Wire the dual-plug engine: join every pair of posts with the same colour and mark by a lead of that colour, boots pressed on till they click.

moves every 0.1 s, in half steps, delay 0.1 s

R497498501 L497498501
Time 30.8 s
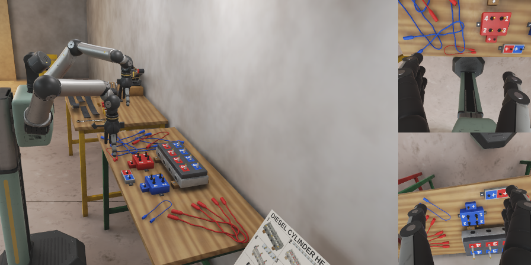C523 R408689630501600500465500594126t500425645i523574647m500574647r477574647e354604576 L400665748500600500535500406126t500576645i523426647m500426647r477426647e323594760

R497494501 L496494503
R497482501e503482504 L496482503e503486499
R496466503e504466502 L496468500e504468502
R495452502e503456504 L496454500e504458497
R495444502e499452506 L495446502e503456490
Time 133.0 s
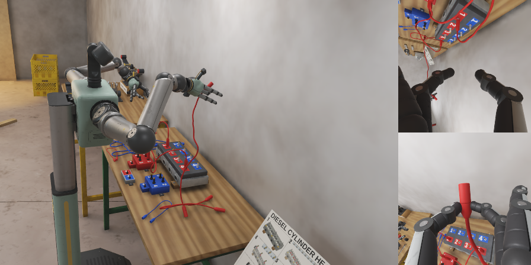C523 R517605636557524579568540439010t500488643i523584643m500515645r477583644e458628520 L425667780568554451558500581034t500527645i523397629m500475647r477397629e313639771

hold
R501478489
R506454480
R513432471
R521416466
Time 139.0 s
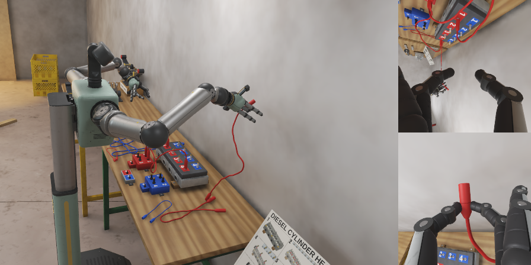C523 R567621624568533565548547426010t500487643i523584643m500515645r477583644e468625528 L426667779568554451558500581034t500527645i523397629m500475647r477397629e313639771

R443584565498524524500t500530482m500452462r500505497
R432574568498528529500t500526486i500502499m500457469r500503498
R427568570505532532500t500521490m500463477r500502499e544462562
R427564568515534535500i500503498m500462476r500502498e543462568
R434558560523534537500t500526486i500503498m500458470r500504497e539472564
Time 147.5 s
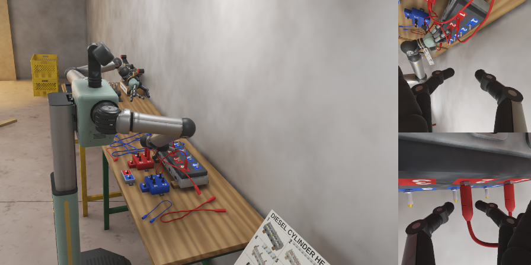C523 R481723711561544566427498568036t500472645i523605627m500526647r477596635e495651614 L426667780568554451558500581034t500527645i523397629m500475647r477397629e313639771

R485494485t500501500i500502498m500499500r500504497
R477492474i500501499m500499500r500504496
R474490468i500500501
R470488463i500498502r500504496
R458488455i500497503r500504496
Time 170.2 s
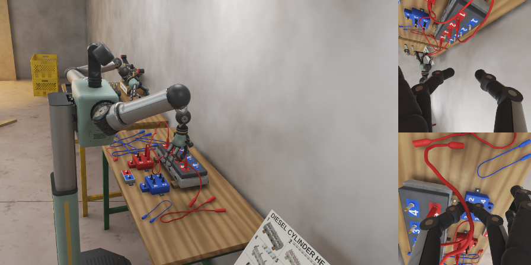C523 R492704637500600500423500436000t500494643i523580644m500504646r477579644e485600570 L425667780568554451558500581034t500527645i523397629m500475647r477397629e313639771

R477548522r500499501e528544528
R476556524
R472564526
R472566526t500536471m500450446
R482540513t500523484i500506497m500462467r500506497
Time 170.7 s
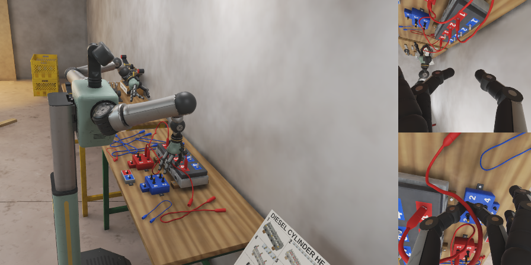C523 R486719644500600500423500436000t500494643i523578645m500504646r477578645e492610580 L425667780568554451558500581034t500527645i523397629m500475647r477397629e313639771

R492512502t500492499i500513493m500496493r500515491
Rt500469502i500519489m500530500r500519489
Rt500465502m500537501r500516489
Ri500511492m500534503r500512491
Rt500484500i500508493m500517501
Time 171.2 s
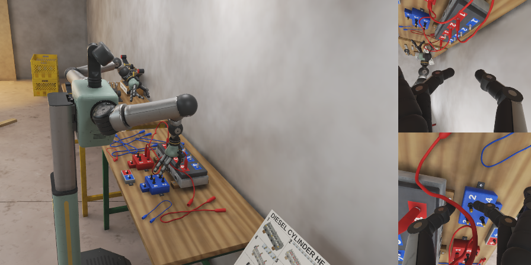C523 R484723646500600500423500436041t500470645i523596635m500529647r477598634e494613583 L425667780568554451558500581034t500527645i523397629m500475647r477397629e313639771

Rt500494500i500506495m500505500r500503498
hold
Rr500504496
R500494496t500498500m500502500
R500470496t500495500m500505500
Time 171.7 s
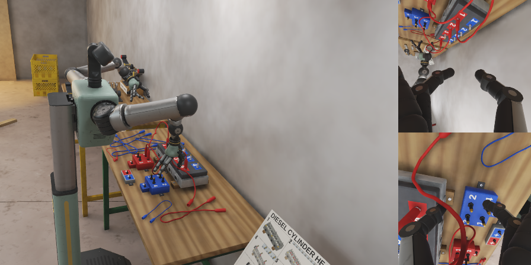C523 R484722646500600500423500436061t500460645i523603629m500538647r477600631e494613583 L425667780568554451558500581034t500527645i523397629m500475647r477397629e313639771

R499442497
R498418499e478450482
R499406497e472444480
R499406497e472450480
R499420497e477460483
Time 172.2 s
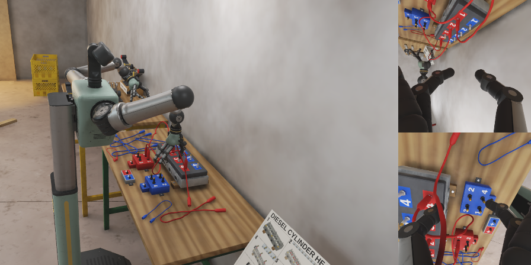C523 R485703646500600500423500436069t500456645i523603629m500543647r477602629e489603579 L425667780568554451558500581034t500527645i523397629m500475647r477397629e313639771

R499454497
R499486497
hold
hold
R499500497
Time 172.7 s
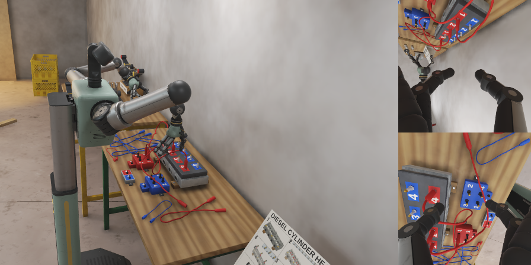C523 R485695646500600500423500436070t500456645i523603629m500543647r477602629e486598576 L425667780568554451558500581034t500527645i523397629m500475647r477397629e313639771

hold
hold
hold
hold
hold
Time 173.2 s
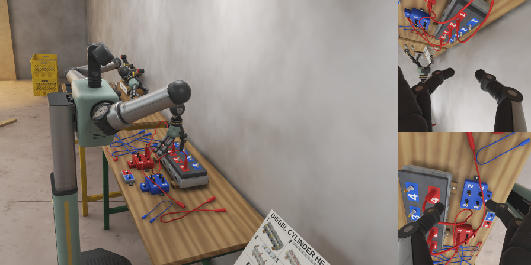C523 R485695646500600500423500436070t500456645i523603629m500543647r477602629e486598576 L425667780568554451558500581034t500527645i523397629m500475647r477397629e313639771

hold
R499474497t500501500m500499500
R499452493499500497500t500504500m500496500
R504454480493496487500t500508500m500492500
R510474464487494477500t500511500m500489500e470452514
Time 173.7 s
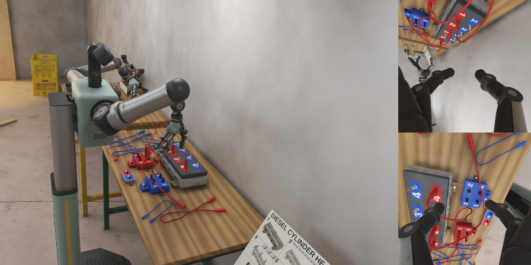C523 R485689645502600499423501436067t500457645i523603629m500541647r477602629e484595575 L425667780568554451558500581034t500527645i523397629m500475647r477397629e313639771

R514526457483492477500t500512500m500488500e483466532
R516578454481492481500t500512500m500488500e513504548
R518602453482492483500t500506499i500499501m500491498r500499501e532532555
R518604453482490483500t500521494i500496504m500470489r500497503e535544562
R515604451482490483500t500502500i500501500m500499500r500501500e537554567
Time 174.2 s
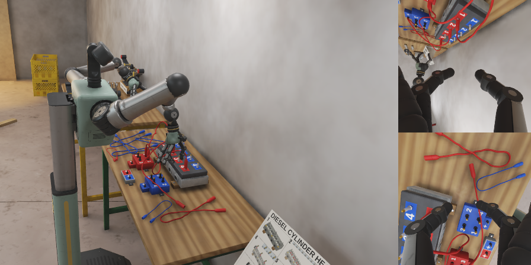C523 R490704634521596484429504430037t500471645i523602629m500525646r477602629e484592584 L425667780568554451558500581034t500527645i523397629m500475647r477397629e313639771

R513602450484492483500t500508498i500499501m500491498r500499501e534562568
R513602450484492483500t500495502i500501499m500513505r500501499e539584559
R514604453486492484500i500502498r500501499e534596559
R512606461488494484500
R510604469490496485500
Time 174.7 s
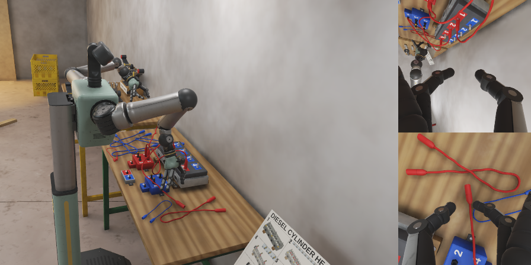C523 R494733621537588471435503424030t500475644i523600631m500523646r477600631e494612600 L425667780568554451558500581034t500527645i523397629m500475647r477397629e313639771

R505582482494498490500
R499554493497498496500t500499500
R497526496
hold
hold
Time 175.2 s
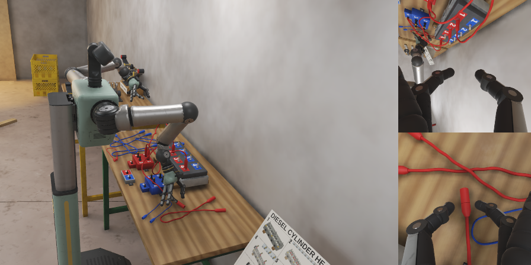C523 R496749618542585468436503423033t500474645i523601631m500525647r477602630e496630611 L425667780568554451558500581034t500527645i523397629m500475647r477397629e313639771

hold
R497504496509498509500
R496508495515496519500e512492409
R496510491517494523500e510504383
R498510492516494520500e504514382
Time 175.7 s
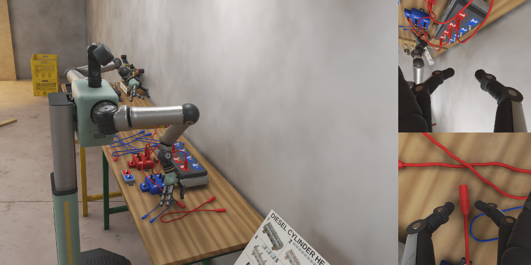C523 R495750618535590475438502422034t500474645i523601631m500525647r477602630e498629601 L425667780568554451558500581034t500527645i523397629m500475647r477397629e313639771

R497514496511496513500e501524426
R498518499e501530469
R499518502e500528487
R498514499e501522494
Re500510496
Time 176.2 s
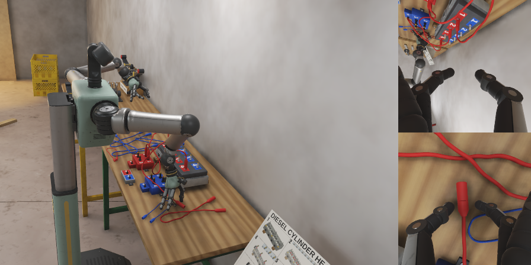C523 R495755617528594481439502421034t500474645i523601631m500525647r477602630e498635584 L425667780568554451558500581034t500527645i523397629m500475647r477397629e313639771

hold
R499500497
Rt500501500i500502498m500498500r500501499
Rt500505500m500495500
hold
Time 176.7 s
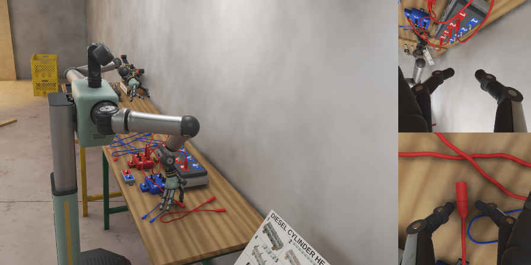C523 R495755617528594481439502421033t500474645i523601631m500524647r477601630e498637584 L425667780568554451558500581034t500527645i523397629m500475647r477397629e313639771

Rt500505500i500502498m500495500
Rt500505500m500495500
Rt500505500m500495500
Rt500505500m500495500
Rt500505500m500495500
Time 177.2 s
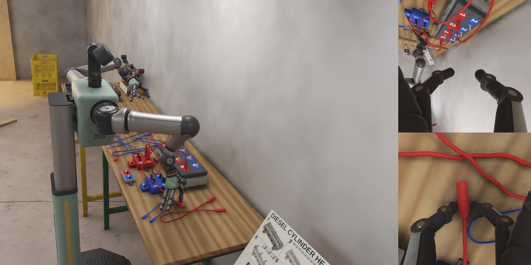C523 R495755617528594481439502421018t500481645i523600631m500517647r477601631e498637584 L425667780568554451558500581034t500527645i523397629m500475647r477397629e313639771

Rt500505500m500495500
Rt500507497i500502498m500488495r500501499
Rt500523488i500499500m500464478r500499501
Rt500536476i500497503m500449457r500496503
Rt500539472i500494504m500447451r500493505
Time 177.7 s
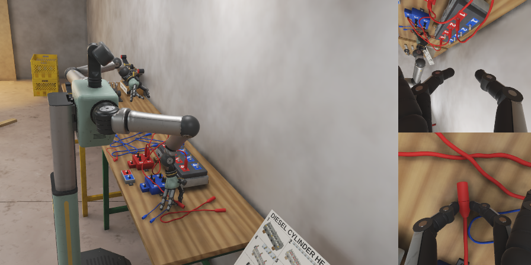C523 R495755617528594481439502421011t500484644i523598633m500513646r477600632e498637584 L425667780568554451558500581034t500527645i523397629m500475647r477397629e313639771

Rt500539472i500494504r500493506
Rt500538473i500494504r500493505
Ri500493504r500493504
Ri500493504r500493504
R499498497i500493504m500447451r500493504 L499496497
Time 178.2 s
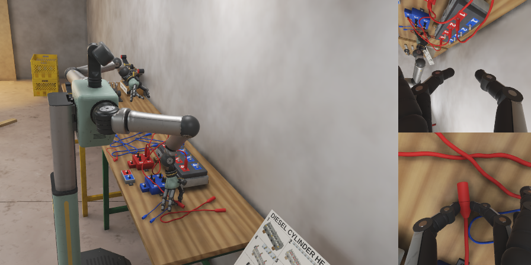C523 R495755617528594481439502421010t500486643i523589639m500513646r477589639e498637584 L425667780568554451558500581034t500527645i523397629m500475647r477397629e313639771

R499488497i500493504r500493504e499490497 L499488497e504490502
R499472497i500493504r500493504e499474497 L497472496e504476502
R499458497e500460500 L498456495e504460502
R497452496i500496502r500496502e500454500 L498450495e504452502
R496454498e500454500 L497452496e504454502
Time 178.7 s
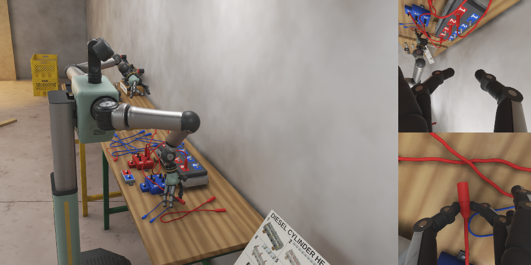C523 R495748617529594481439502421010t500486643i523580644m500513646r477581644e498631583 L425660780568554451558500581034t500527645i523397629m500475647r477397629e313634771

R498460499e501458503 L499458497e504456502
R499476497e501474503 L499474497e502470501
L499492497
hold
hold
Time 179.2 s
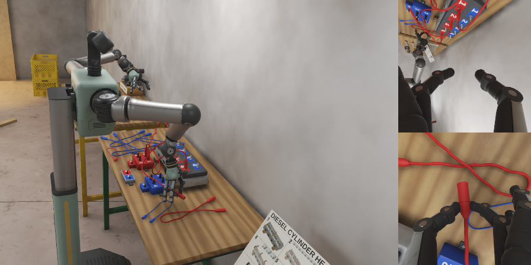C523 R495742617528594481439502421010t500486643i523579645m500513646r477579645e498623584 L425653780568554451558500581034t500527645i523397629m500475647r477397629e313625771

hold
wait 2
R497472501501502503500e498492483
R494440503503504506500e494472472
R489410508504506509500e490442468
R483388516507510513500e484426466
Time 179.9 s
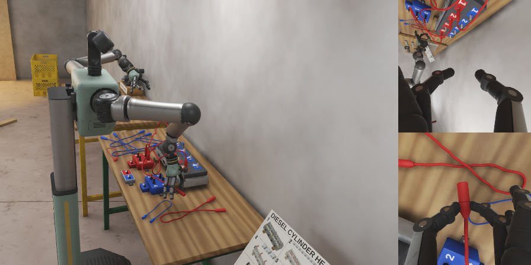C523 R494736618526595482438502422010t500486643i523579645m500513646r477579645e498620580 L425653780568554451558500581034t500527645i523397629m500475647r477397629e313625771

R474380527510512515500e479424466
R467384537514516516500e478432465
R460390545515518519500
R457398552516520520500
R450406560519524519500
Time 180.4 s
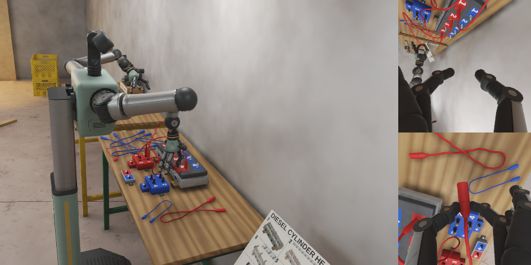C523 R486705627511599490429501430010t500486643i523578645m500513646r477579645e492601571 L425653780568554451558500581034t500527645i523397629m500475647r477397629e313625771

R444414567522526518500
R440424574525528518500
R435430579525530518500
R433438582526530516500
R429444587528532515500
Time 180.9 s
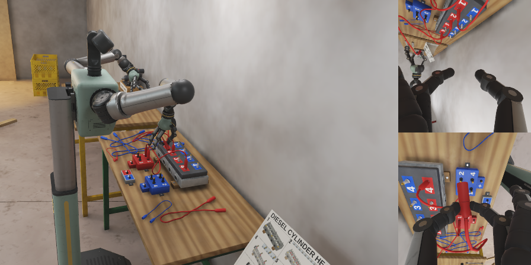C523 R471682647495599510414501450010t500486643i523578645m500513646r477579645e489594569 L425653780568554451558500581034t500527645i523397629m500475647r477397629e313625771

R428454588527532512500
R428460593528532511500e506488548
R427470595527532510500e504484568
R428478597526532507500e502482590
R427490602525532504500e498482614
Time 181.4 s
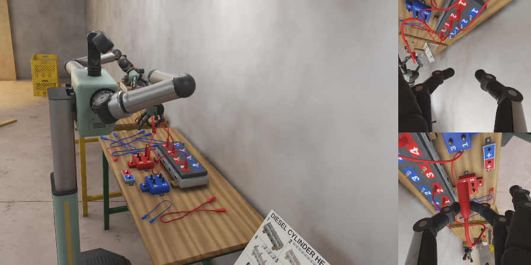C523 R452670673492593536402501478010t500486643i523578645m500513646r477579645e490590581 L425653780568554451558500581034t500527645i523397629m500475647r477397629e313625771

R430500601523530503500e486484633
R430512601522528501500e474488647
R433526600521528500500e456494658
R439546597523528499500
R447564587529526497500
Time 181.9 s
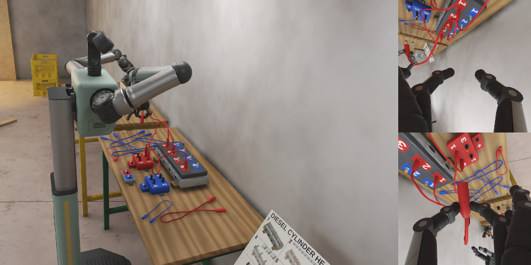C523 R433671701503584555400500506010t500486643i523578645m500513646r477579645e484585618 L425653780568554451558500581034t500527645i523397629m500475647r477397629e313625771

R464590563532518495500
R482610538535512494500e470590599
R495622522533508493500e480606576
R500624513531504494500e500622543
R500614504523502494500e498598529
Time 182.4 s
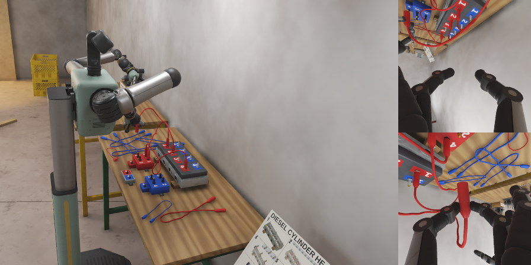C523 R425696719516565574402499522010t500486643i523578645m500513646r477579645e473604650 L425653780568554451558500581034t500527645i523397629m500475647r477397629e313625771

R504604500517502493500
R506590501514500494500e440516557
R504568505512500495500e466534534
R504546502508500498500e491552509
Re503528499
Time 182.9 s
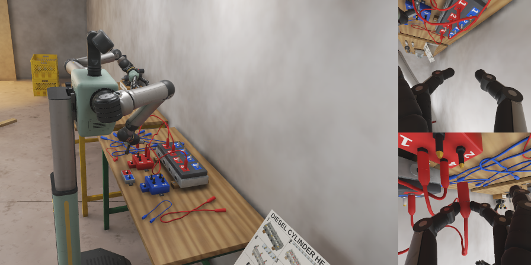C523 R425723721520552583403500523010t500486643i523578645m500513646r477579645e466621660 L425653780568554451558500581034t500527645i523397629m500475647r477397629e313625771

R503504495e498506499
Re499502497
hold
hold
hold
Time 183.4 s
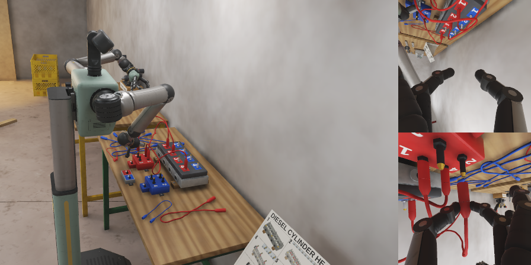C523 R426726721520550584403500523010t500486643i523578645m500513646r477579645e466624660 L425653780568554451558500581034t500527645i523397629m500475647r477397629e313625771

hold
hold
hold
R499498497
Re513510493
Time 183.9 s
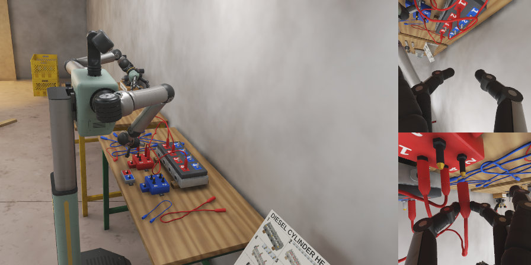C523 R426726721520550584403499523010t500486643i523578645m500513646r477579645e466624660 L425653780568554451558500581034t500527645i523397629m500475647r477397629e313625771

Re522524480
R499498497503500499500e529540475
R499498497e527542471
Re527542471
Re527544467
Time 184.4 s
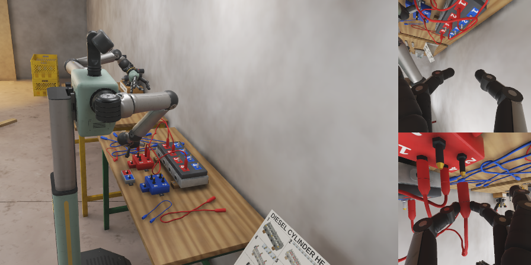C523 R426726721520550584403500523010t500486643i523578645m500513646r477579645e472631655 L425653780568554451558500581034t500527645i523397629m500475647r477397629e313625771

R496498498e524544463
Re522546462
Re521552461
R499498497e519556456
Re516558452
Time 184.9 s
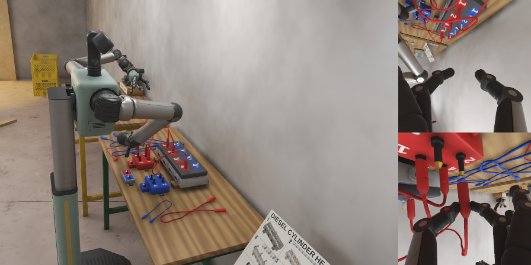C523 R426726721520550584403500523010t500486643i523578645m500513646r477579645e478644646 L425653780568554451558500581034t500527645i523397629m500475647r477397629e313625771

R496498498e513562450
R496498498502500501500e509564448
Re504564446
R498496499e498566444
Re493568442
